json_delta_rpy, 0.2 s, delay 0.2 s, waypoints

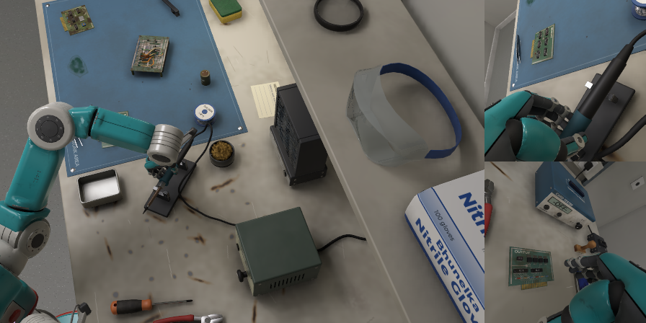R 347 27 113, 0 0 -100, 100 0 0, 63, tips 10 -8 81, 14 69 82, 3 70 83, -8 70 80, -19 69 68. L 210 430 74, 33 4 -94, 94 -10 32, 12, tips 12 -19 82, 14 -42 83, 2 -41 82, -8 -39 80, -18 -37 72. Camera 618 11 1062, -24 45 -86, 88 48 0

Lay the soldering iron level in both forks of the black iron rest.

{"right": {"position": {"x": 0.5, "y": 0.4, "z": 0.0}, "rotation": {"roll": 0.1, "pitch": 0.0, "yaw": 0.0}}, "left": {"position": {"x": -2.5, "y": 5.6, "z": -3.8}, "rotation": {"roll": 0.2, "pitch": -0.6, "yaw": 6.5}, "grip": 0.01, "thumb": {"thumb_x": -1.0, "thumb_y": -16.0, "thumb_z": -5.0}, "index": {"index_x": -0.4, "index_y": 9.2, "index_z": -3.1}, "middle": {"middle_x": 0.3, "middle_y": 4.1, "middle_z": -1.8}, "ring": {"ring_x": -0.1, "ring_y": 1.9, "ring_z": -0.6}, "little": {"little_x": 0.0, "little_y": 0.1, "little_z": 0.0}}}
